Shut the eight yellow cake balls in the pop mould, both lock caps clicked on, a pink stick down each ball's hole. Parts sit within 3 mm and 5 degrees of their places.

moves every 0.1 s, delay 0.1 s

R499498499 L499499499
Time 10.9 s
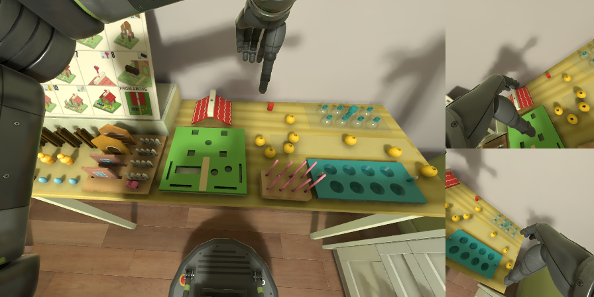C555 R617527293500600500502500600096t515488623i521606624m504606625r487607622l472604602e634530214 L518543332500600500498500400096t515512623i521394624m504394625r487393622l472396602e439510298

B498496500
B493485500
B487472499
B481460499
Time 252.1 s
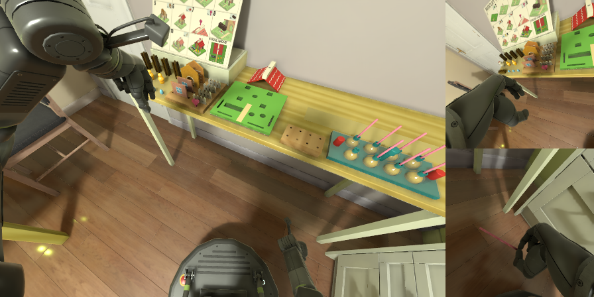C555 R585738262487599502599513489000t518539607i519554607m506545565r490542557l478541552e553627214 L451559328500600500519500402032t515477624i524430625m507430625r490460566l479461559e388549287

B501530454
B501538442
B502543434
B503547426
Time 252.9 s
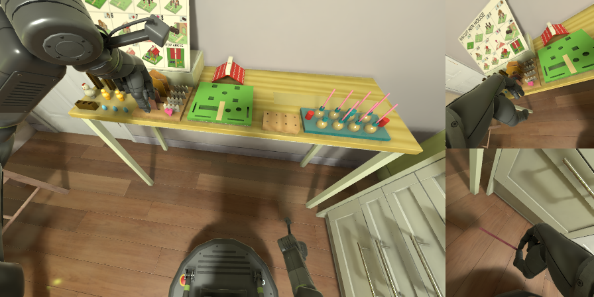C555 R586738262488599502599512489000t518539607i519554607m506545565r490542557l478541552e555627214 L452559328501600500519500402032t515477624i524430625m507430625r490460566l479461559e390549287

B502544431
B502539439
B501532450
B501525462
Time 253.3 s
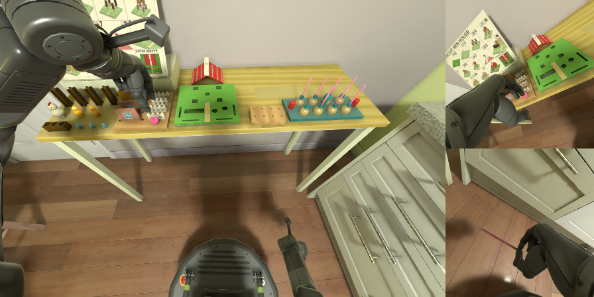C555 R586738262488599502599512489000t518539607i519554607m506545565r490542557l478541552e555627214 L452560328501600500519500402032t515477624i524430625m507430625r490460566l479461559e390549287

B500516475
B500507488
hold
hold
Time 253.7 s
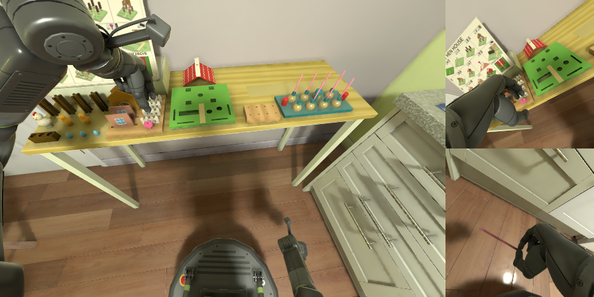C555 R586738262488599502599512489000t518539607i519554607m506545565r490542557l478541552e555627214 L452560328500600500519500402032t515477624i524430625m507430625r490460566l479461559e390549287

hold
hold
hold
hold
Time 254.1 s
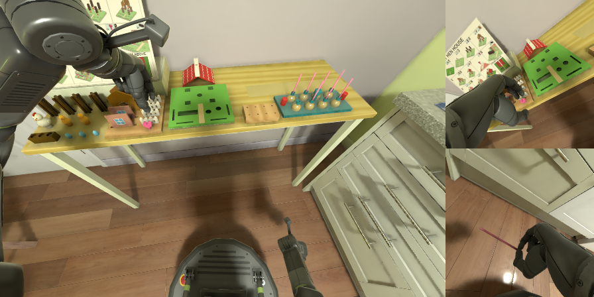C555 R586738262488599502599512489000t518539607i519554607m506545565r490542557l478541552e554627214 L452559328501600500519500402032t515477624i524430625m507430625r490460566l479461559e389549287

hold
R500493501502498499500
R499485502503495498500
R499472503506490497500
R498462504509486496500t500504498i500497499
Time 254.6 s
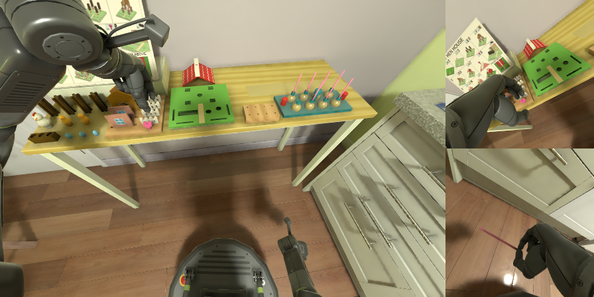C555 R585734263489599504599511493000t518539607i519554607m506545565r490542557l478541552e553626207 L452559328501600500519500402032t515477624i524430625m507430625r490460566l479461559e389549287

R499454505511484495500e508487450
R499451506511483495500e526483452
R500451508511483495500e543481458
R499450510512482495500e552478465
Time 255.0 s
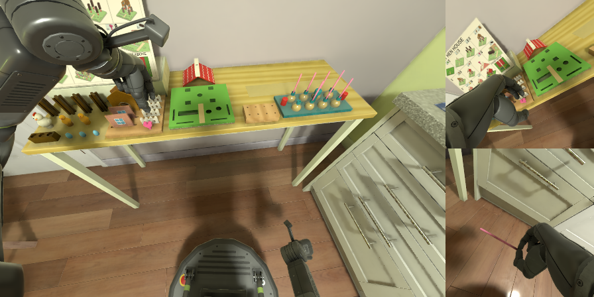C555 R585717266494599515599504515000t518539607i519554608m506545565r490542557l478541552e561621190 L452560328501600500519500402032t515477624i524430625m507430625r490460566l479461559e389549287

R499449512512483495500e545478471
R501448514512484495500
R503446517513484494500
R504445520514484494500
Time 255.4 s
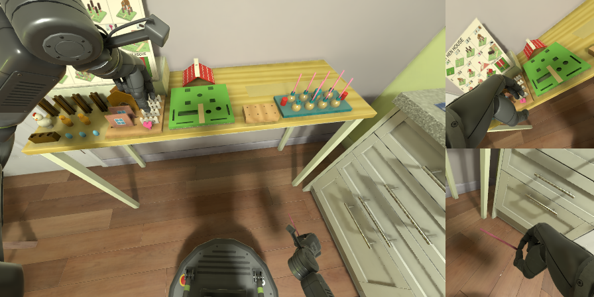C555 R585698271496596529593493536000t518539607i519554608m506545565r490542557l478541552e575613180 L452559328500600500519500402032t515477624i524430625m507430625r490460566l479461559e389549287

R504444522514484494500e530480488
R504446524513485494500e532481493
R502446526513484494500e530482496
R499448527513484495500
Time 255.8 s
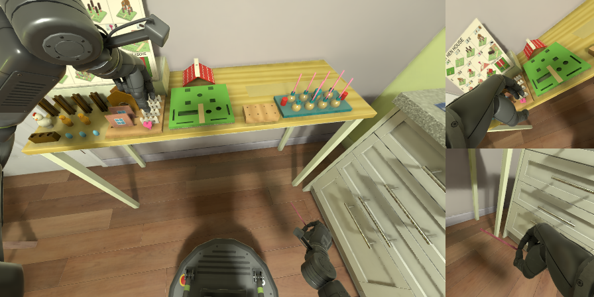C555 R586677280496590544583478552000t518539607i519554608m506545565r490542557l478541552e586605176 L452559328500600500519500402032t515477624i524430625m507430625r490460566l479461559e389549287

R496450527513483495500
R495452528513484495500
R493453529513483495500
R492455529512484495500
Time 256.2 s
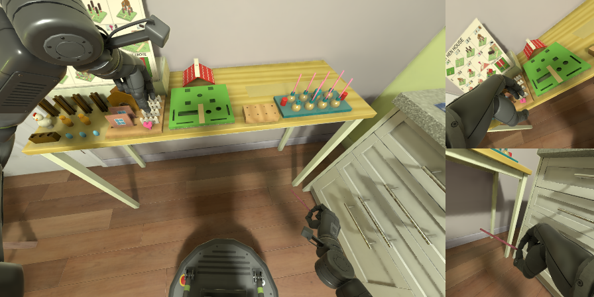C555 R585658291491582557568464564000t518539607i519554608m506545565r490542557l478541552e596600178 L452560329500600500519500402032t515477624i524430625m507430625r490460566l479461559e389549287

R490456530512483495500
R489457530512484494500
R487458530513483494500e514499516
R486459530512484494500e513501518
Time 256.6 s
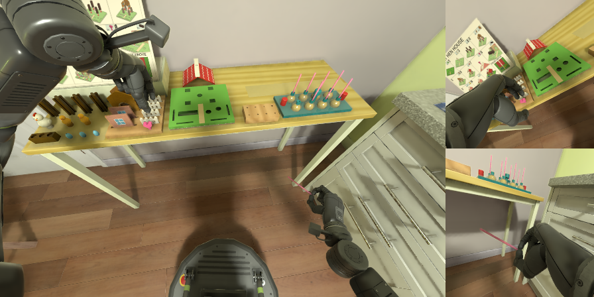C555 R580641303483573566550449570000t518539607i519554608m506545565r490542557l478541552e604598184 L452560328500600500519500402032t515477624i524430625m507430625r490460566l479461559e389549287

R485460530512483494500
R485461530512484494500
R485462529512484493500
R485462530512484493500
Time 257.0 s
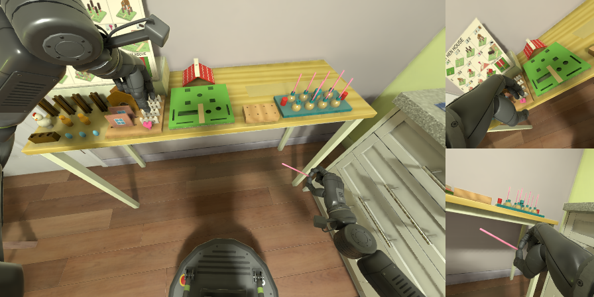C555 R573624316472563573527433569000t518539607i519554608m506545565r490542557l478541552e609599193 L452559328500600500519500402032t515477624i524430625m507430625r490460566l479461559e389549287

R485462530512485492500
R485462532512485491500
R485463531512485491500
R486463530512486490500
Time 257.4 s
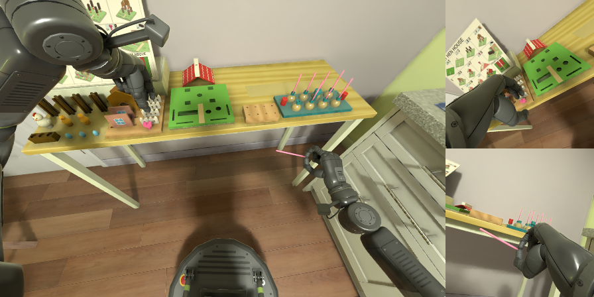C555 R568611326465556575508422562000t518539607i519554608m506545565r490542557l478541552e613600205 L452559328500600500519500402032t515477624i524430625m507430625r490460566l479461559e389549287

R487462531512487489500
R487460531512488488500
R488460531512488488500e499505543
R488460530512488488500e497504544
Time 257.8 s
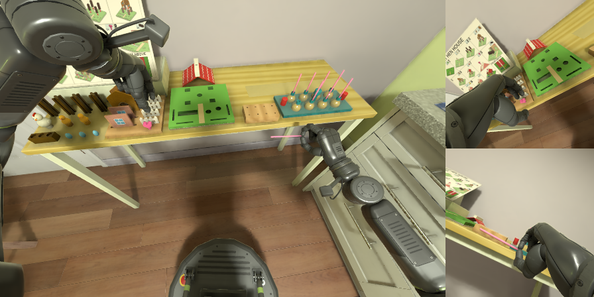C555 R563597338460550577486414549000t518539607i519554608m506545565r490542557l478541552e613603220 L452559328500600500519500402032t515477624i524430625m507430625r490460566l479461559e389549287

R488459529512489487500
R489459527512490485500
R490460526512491484500
R491461524512492484500
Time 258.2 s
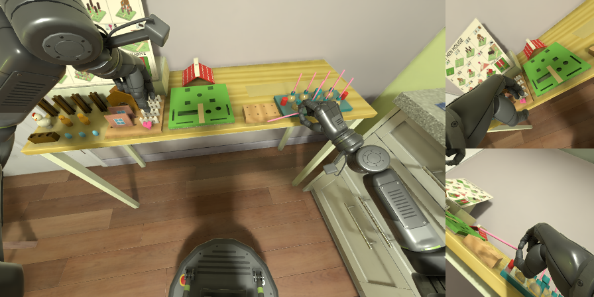C555 R558582350457545578464412531000t518539607i519554608m506545565r490542557l478541552e612601237 L452559328500600500519500402032t515477624i524430625m507430625r490460566l479461559e389549287

R491463522511493484500
R492463520510494483500e504478537
R493466517509495483500e506474534
R495467515509496482500
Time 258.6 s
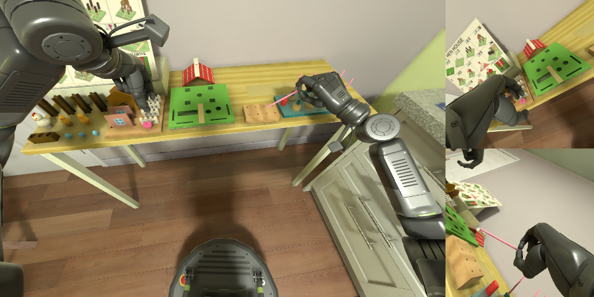C555 R555568359459544580443419515000t518539607i519554608m506545565r490542557l478541552e613594252 L452559328500600500519500402032t515477624i524430625m507430625r490460566l479461559e389549286

R497471513509498481500
R499473511508499480500
R502478509507500480500
R504481507506501480500
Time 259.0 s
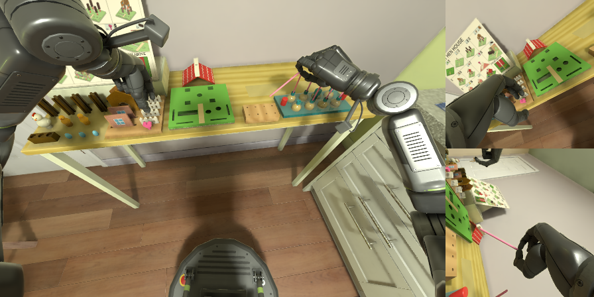C555 R555557364468544584424435505000t518539607i519554608m506545565r490542557l478541552e615584261 L452559328500600500519500402032t515477624i524430625m507430625r490460566l479461559e389549286

R506485505506502480500
R508488503506503480500t501503498i501496497
R511491501506504480500
R512495500505505481500
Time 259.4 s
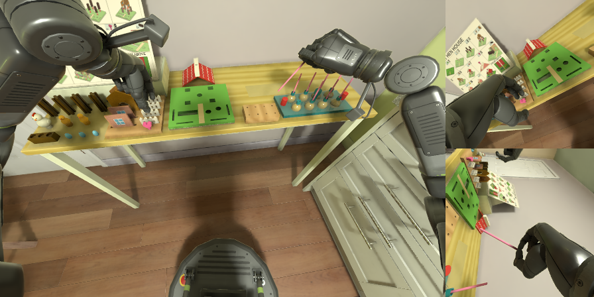C555 R558552366482544588410457503000t518539607i519554608m506545565r490542557l478541552e617577264 L452559328500600500519500402032t515477624i524430625m507430625r490460566l479461559e389549286

R512499499505506481500
R512502498506506481500
R511506496506505480500
R510508494507505481500
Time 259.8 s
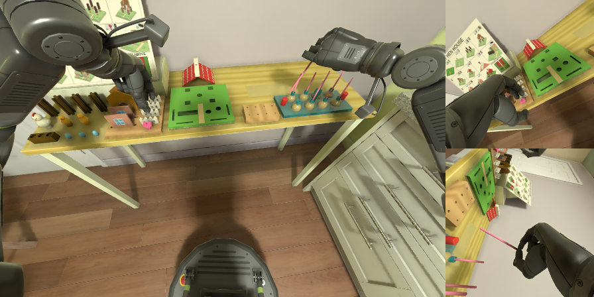C555 R564552366500539592402481508000t518539607i519554607m506545565r490542557l478541552e620572262 L452559328500600500519500402032t515477624i524430625m507430625r490460566l479461559e389549286

R508511495508505481500
R507512497508504482500
R506514505505503486500
R506515513
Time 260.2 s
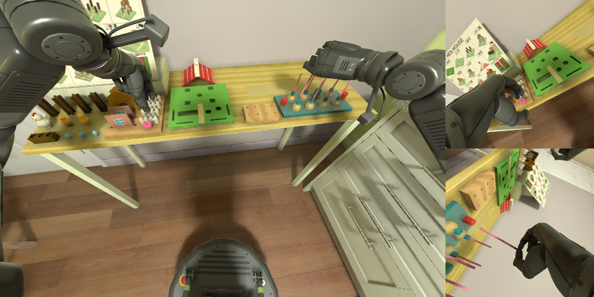C555 R567557366514528595401504513000t518539607i519554607m506545565r490542557l478541552e622572259 L452559328500600500519500402032t515477624i524430625m507430625r490460566l479461559e389549286

R504513517501501497500
R503509515
R501504509
hold
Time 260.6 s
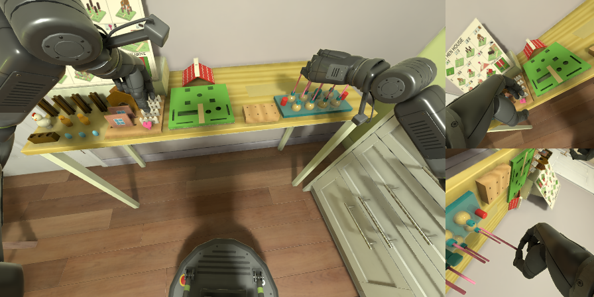C555 R569561371516526595401509514000t518539607i519554607m506545565r490542557l478541552e620574261 L452559328500600500519500402032t515477624i524430625m507430625r490460566l479461559e389549286

hold
hold
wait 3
R499498498
hold
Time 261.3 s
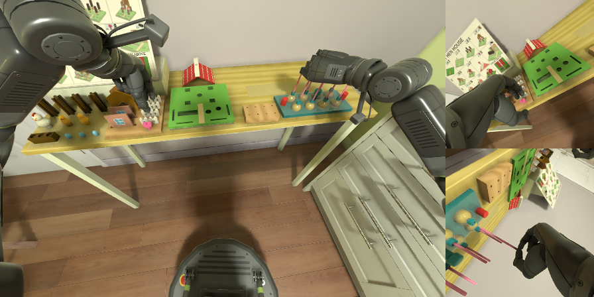C555 R569562372516526595401508514000t519539607i519554607m506545565r490542557l478541552e620574262 L452559328500600500519500402032t515477624i524430625m507430625r490460566l479461559e389549286

R499498498
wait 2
R500503498
R499507497
R499509497
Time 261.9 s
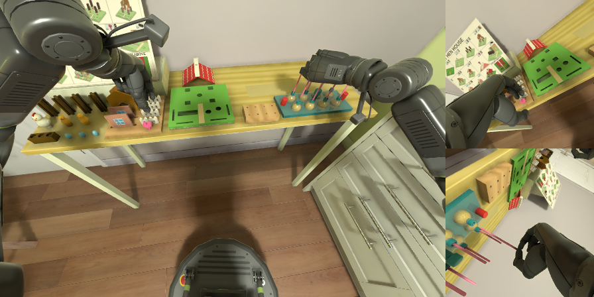C555 R569563371516526595401508514000t519539607i519554607m506545565r490542557l478541552e620574261 L452559328500600500519500402032t515477624i524430625m507430625r490460566l479461559e389549286

R500507499
R500506499
R500506499
R499506499
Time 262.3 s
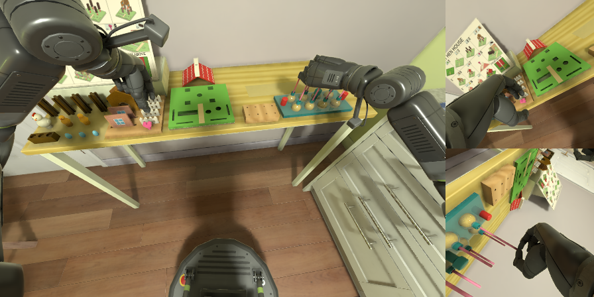C555 R569566371516526595401508514000t519539607i519554607m506545565r490542557l478541552e620575260 L452559328500600500519500402032t515477624i524430625m507430625r490460566l479461559e389549286

R500506499
R499506499
R500505499
R499503499
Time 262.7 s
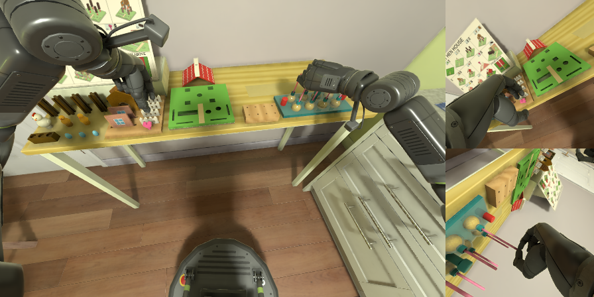C555 R569568371516526595401508515000t519539607i519554607m506545565r490542557l478541552e620576259 L452559328500600500519500402032t515477624i524430625m507430625r490460566l479461559e389549286

hold
hold
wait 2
Rt499502499i500498499
Rt499500500i500499500
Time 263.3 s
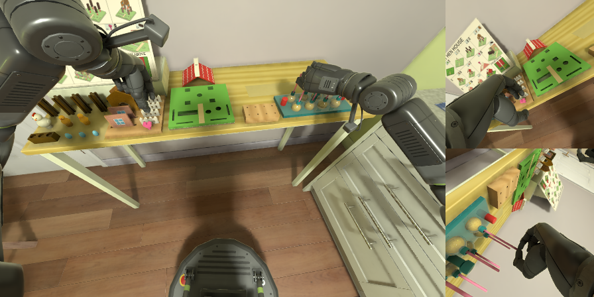C555 R569569371516526595401508514000t519539607i519554607m506545565r490542557l478541552e620576259 L452559328500600500519500402032t515477624i524430625m507430625r490460566l479461559e389549286

Rt500499500i500501500
Rt500498500i500502500
Rt501497500i500503500
Rt500494500i499507500m500500502r500499502l500499502
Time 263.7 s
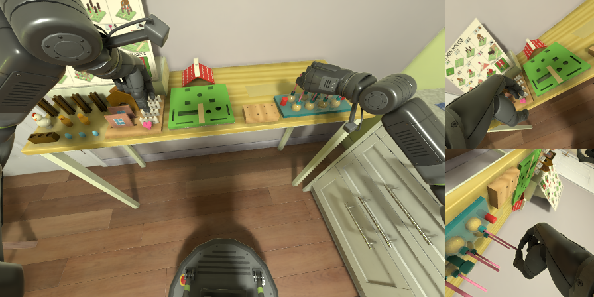C555 R569569371516526595401508514000t518537607i519555607m506545565r490542557l478541552e620576259 L452559328500600500519500402032t515477624i524430625m507430625r490460566l479461559e389549286

Rm500500506r500499504l500499504
Rt499497500m500499507l500499503
Rm500499506
Rm500500502r500500502l501500502
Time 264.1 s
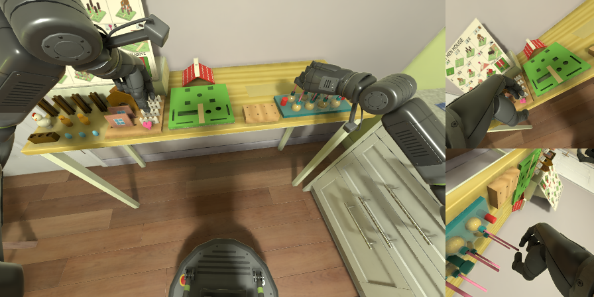C555 R569569371516526595401508514005t518532607i518561607m506544571r490541561l478540555e620576259 L452559328500600500519500402032t515477624i524430625m507430625r490460566l479461559e389549286

Rm500500502r500500502
Rm500500502r500500502
Rr500500502l500500502
Rr500500502
Rr500500502
